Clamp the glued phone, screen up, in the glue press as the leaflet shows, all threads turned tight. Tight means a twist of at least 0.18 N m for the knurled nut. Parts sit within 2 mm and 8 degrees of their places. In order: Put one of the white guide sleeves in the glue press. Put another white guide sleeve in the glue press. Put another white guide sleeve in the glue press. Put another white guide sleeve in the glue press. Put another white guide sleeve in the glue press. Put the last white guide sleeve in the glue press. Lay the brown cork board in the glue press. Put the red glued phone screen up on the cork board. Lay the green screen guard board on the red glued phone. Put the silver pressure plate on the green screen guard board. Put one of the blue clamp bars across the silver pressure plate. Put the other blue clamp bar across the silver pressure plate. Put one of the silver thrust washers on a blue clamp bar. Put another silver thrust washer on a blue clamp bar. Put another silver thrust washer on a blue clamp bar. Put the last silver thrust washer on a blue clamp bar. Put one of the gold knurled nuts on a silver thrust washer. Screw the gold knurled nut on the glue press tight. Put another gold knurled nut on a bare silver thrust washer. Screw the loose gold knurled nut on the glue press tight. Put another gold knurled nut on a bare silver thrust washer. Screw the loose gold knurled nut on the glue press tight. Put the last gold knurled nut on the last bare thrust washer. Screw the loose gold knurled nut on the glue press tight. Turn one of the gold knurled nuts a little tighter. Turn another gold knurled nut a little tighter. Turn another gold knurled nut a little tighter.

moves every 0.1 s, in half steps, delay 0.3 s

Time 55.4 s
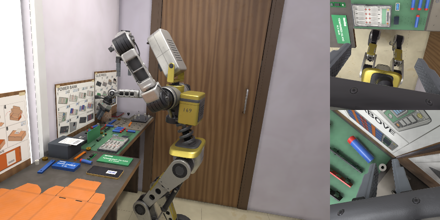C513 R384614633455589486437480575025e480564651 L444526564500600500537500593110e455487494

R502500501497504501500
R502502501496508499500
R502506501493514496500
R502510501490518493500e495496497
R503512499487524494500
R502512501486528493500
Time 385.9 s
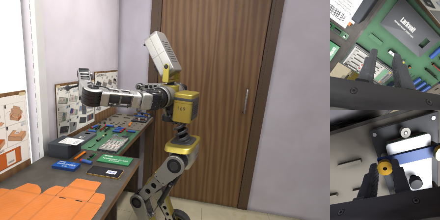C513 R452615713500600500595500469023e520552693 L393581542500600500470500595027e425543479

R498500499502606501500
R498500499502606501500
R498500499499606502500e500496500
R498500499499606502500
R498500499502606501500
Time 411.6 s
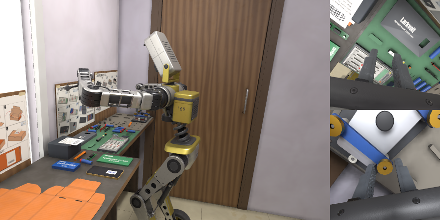C513 R452615713500600500430500429033e521553693 L393581542500600500470500595027e425544479

R547490491500472500500e547490505
R557504490498466499500
R561508488498464499500
R558508488500464500500
R553506490500468500500
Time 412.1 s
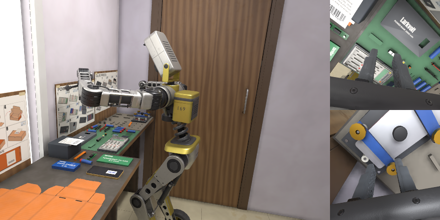C513 R459609711500600501442500418033e528551694 L393581542500600500470500595027e425543479

R542506492500474500500
R529504496500482500500
R516502498500490500500
R506500499
hold
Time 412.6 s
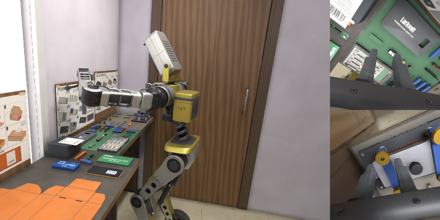C513 R473611709499600501468500405033e543551693 L393581542500600500470500595027e425543479

hold
R500508500
R500518500
R502524501498500499500
R502522501499494497500
R500514500501458498500
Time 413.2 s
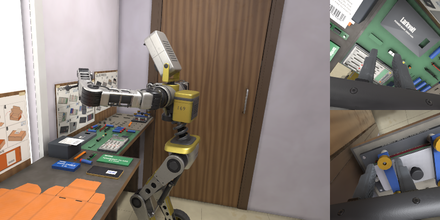C513 R474612708499600500470500404033e545551693 L393581542500600500470500595027e425543479

R500504500500418500500
R501500498499398502500
R500500500500396500500
R500500500500394500500
R500498500498394499500
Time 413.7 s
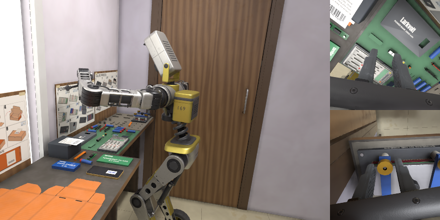C513 R474616708500600500510500400033e544552693 L393581542500600500470500595027e425543479

R500500500498394499500
R500500500500394500500e499494502
R500500500500394500500
R500500500500394500500
R500500500500394500500
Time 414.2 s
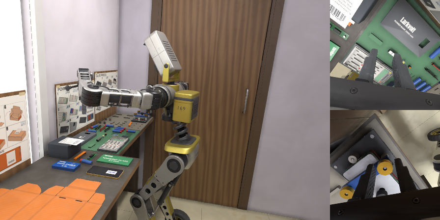C513 R474616708501600500587499451033e544552693 L393581542500600500470500595027e425543479

R500500500500394500500
R500500500500396500500
R500500500500402500500
R500500500500436500500
R500500500498484499482
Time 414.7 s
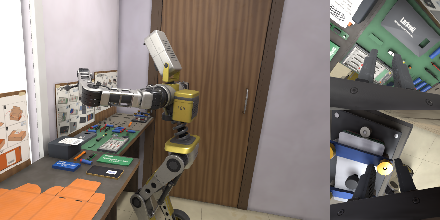C513 R474616708500600500590500544033e544552693 L393581542500600500470500595027e425543479

R500500500500540500500
R500500500500584500500
R500500500500604500500
R500500500500608500500e499494502
R500500500500608500500
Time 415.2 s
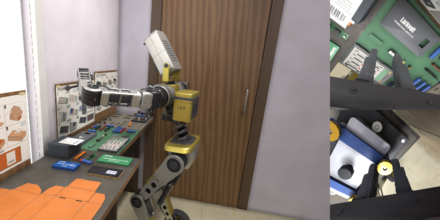C513 R474615708500600500581500559025e544552693 L393581542500600500470500595027e425543479

R500500500500608500500
R500500500500608500500
R500500500500608500500
R500500500500608500500
R500500500500608500500
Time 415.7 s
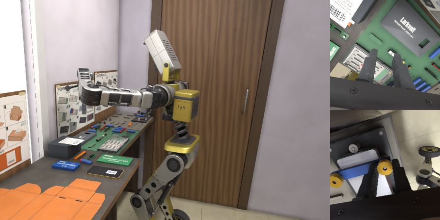C513 R474615708500600500594500466025e544551693 L393581542500600500470500595027e425543479

R500500500500608500500
R500500500500610500500
R500500500501610498500
R500500500501602498500
R500500500500566500500
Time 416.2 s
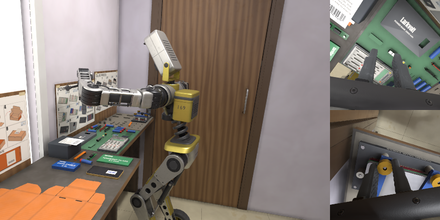C513 R474616708500600500524500403024e544552693 L393581542500600500470500595027e425543479

R500500500500526500500
hold
hold
hold
R500500500500530500500
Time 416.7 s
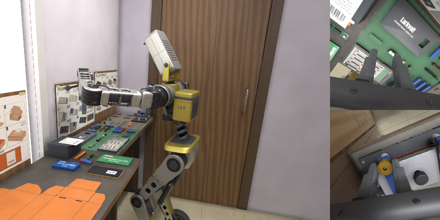C513 R474616708501600500467500406024e544552693 L393581542500600500470500595027e425543479

R500500500500554500500
R500500500500542500500
R500500500500516500490
hold
hold
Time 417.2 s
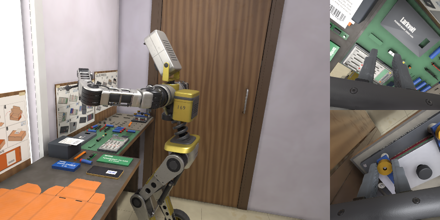C513 R474616708501600500446500416023e544552693 L393581542500600500470500595027e425543479

hold
hold
R500500500500502500511
hold
hold
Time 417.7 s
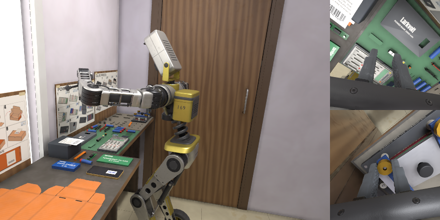C513 R474616708501600500444500417023e544552693 L393581542500600500470500595027e425543479

hold
R500494500
R500482500
R500470493500496500500
R498464482500490500500
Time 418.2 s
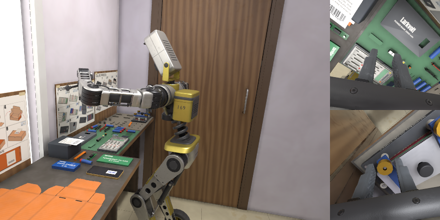C513 R474615708501600500443500418034e544552693 L393581542500600500470500595027e425543479

R493472467500482500500
R488490449500472500500
R489504437500464500500
R489508435500462500500
R489508437500464500500
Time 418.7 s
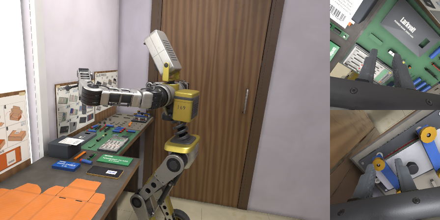C513 R473608703500600500451500413034e545551693 L393581542500600500470500595027e425543479

R488508442498468499500
R491506453497474501500
R494504469499484502500
R497502483500492500500
hold
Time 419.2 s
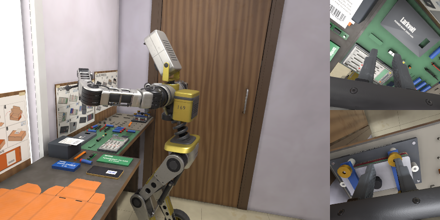C513 R470610687501600500481500402034e542552693 L393581542500600500470500595027e425543479

R499500497
hold
hold
R500510500
R500518500500498500500
R500522500
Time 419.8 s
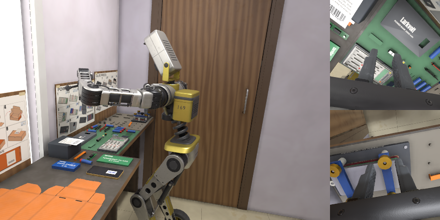C513 R470611684500600500487500401034e541553693 L393581542500600500470500595027e425543479

R500520500500492500497
R500514500500454500500
R500506500499422502500
R499500502499438502500
R500498500500482500485
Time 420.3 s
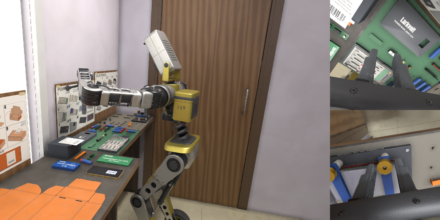C513 R470615684501600500493500400031e541553693 L393581542500600500470500595027e425543479

R500500500500540500500
R500500500500584500500e502494501
R500500500500604500500
R500500500500606500500
R500500500500608500500
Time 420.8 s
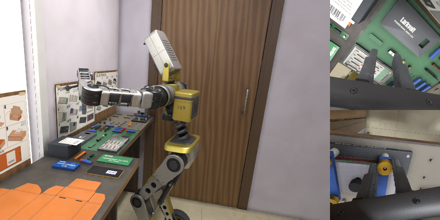C513 R470616684500600500507500400025e541554693 L393581542500600500470500595027e425543479

R500500500500608500500
R500500500500608500500
R500500500500608500500
R500500500500608500490
R500500500500608500500
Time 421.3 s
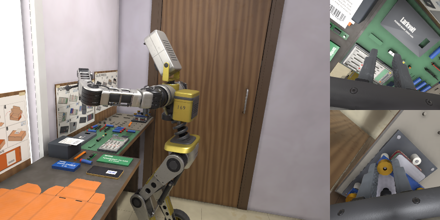C513 R470616684500600500422500438025e541554693 L393581542500600500470500595027e425543479

R500500500500610500500e499492502
R500500500500610500500
R500500500498610499490
R500500500498604499500
R500500500500566500500
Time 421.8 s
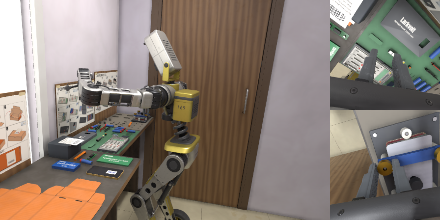C513 R470616684500600500405500530025e541553693 L393581542500600500470500595027e425543479

R500500500500526500500
hold
hold
hold
hold
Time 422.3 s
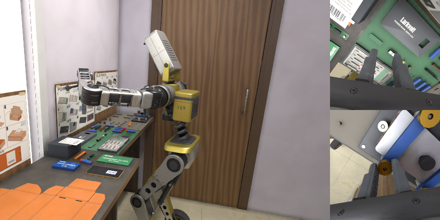C513 R470616684500600500437500577024e541553693 L393581542500600500470500595027e425543479

R500500500500532500500
R500500500500556500500
R500500500500544500500
hold
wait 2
R500500500500502500510
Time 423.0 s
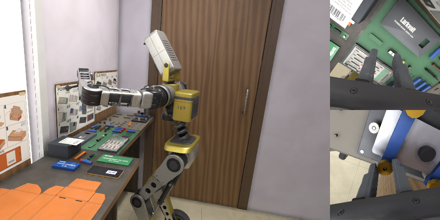C513 R470616684500600500458500591025e541554693 L393581542500600500470500595027e425543479

R500500500500502500509
hold
hold
R500492500
R500482500
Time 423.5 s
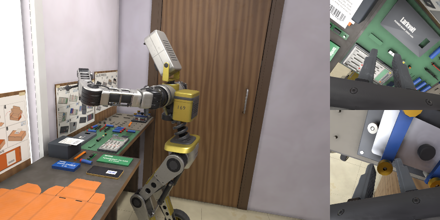C513 R470616684500600500460500592034e541554693 L393581542500600500470500595027e425543479

R493472500500496500500
R479466503500490500500
R456474509500482500500
R433492513500472500500
R422506515500468500500
R423508514500468500500
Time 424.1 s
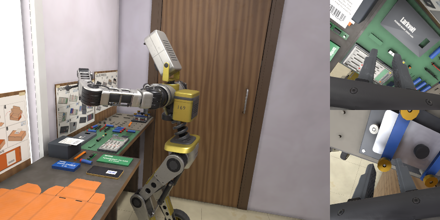C513 R468610684500600500457500590034e540553693 L393581542500600500470500595027e425543479

R439506512500474500500
R458504508502484501500
R478504504502492501500
hold
hold
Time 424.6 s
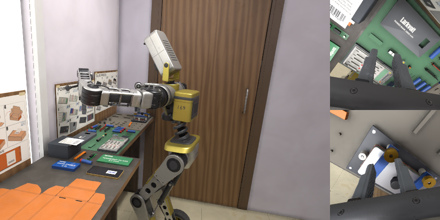C513 R450610687501600499435501576034e522556693 L393581542500600500470500595027e425543479

hold
R502510501
R502518501
R502522501e500500500
R502520501500492500500
